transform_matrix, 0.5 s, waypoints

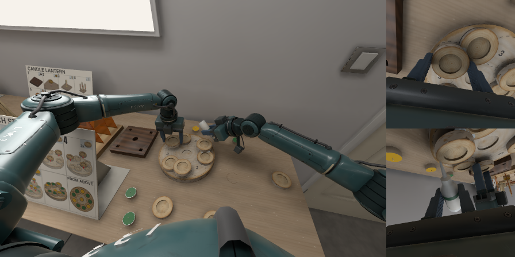R 563 49 122, 39 70 -59, -87 49 0, 28. L 534 200 59, 0 -1 -100, 9 -100 1, 69. Base. Head 12 42. Camera 111 17 541, 72 15 -67, 20 -98 0
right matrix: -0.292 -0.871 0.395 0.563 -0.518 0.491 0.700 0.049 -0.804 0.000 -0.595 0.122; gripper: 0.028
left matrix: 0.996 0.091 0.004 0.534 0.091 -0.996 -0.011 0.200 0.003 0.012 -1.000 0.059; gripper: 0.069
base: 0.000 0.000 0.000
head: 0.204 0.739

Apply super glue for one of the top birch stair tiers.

right matrix: -0.292 -0.871 0.395 0.563 -0.518 0.491 0.701 0.049 -0.804 0.000 -0.595 0.122; gripper: 0.000
left matrix: 0.996 0.092 0.004 0.533 0.092 -0.996 -0.011 0.199 0.003 0.012 -1.000 0.065; gripper: 0.086
head: 0.212 0.736
